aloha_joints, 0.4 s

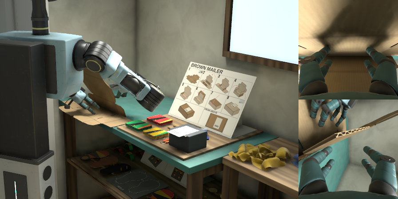R joints 33 40 -46 94 89 -29 -42, 584 -63 1003, 54 77 -34, 19 28 94, 72, tips 19 -45 131, 19 43 131, -19 43 131, -19 -44 131. L joints 49 39 -77 92 36 -36 -59, 569 73 879, 58 -41 -70, 58 82 0, 83, tips 19 50 131, 19 -50 131, -19 -50 131, -19 50 131. Torso joints 771. Base. Camera -1336 -969 1561, 90 34 -28, 35 -93 2
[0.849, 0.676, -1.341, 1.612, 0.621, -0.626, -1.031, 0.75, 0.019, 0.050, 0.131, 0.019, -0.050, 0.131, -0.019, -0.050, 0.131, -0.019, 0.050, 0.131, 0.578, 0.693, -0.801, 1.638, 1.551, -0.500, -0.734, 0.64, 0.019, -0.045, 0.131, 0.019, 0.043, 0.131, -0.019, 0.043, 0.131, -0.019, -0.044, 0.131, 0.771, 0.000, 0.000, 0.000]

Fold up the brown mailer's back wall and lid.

[0.838, 0.663, -1.344, 1.584, 0.609, -0.615, -1.025, 0.77, 0.021, 0.053, 0.130, 0.019, -0.049, 0.132, -0.019, -0.051, 0.131, -0.019, 0.051, 0.131, 0.813, 0.609, -0.980, 1.568, 1.187, -0.800, -0.290, 0.40, 0.018, -0.039, 0.132, 0.019, 0.039, 0.132, -0.019, 0.039, 0.131, -0.019, -0.039, 0.132, 0.771, 0.000, 0.000, 0.000]
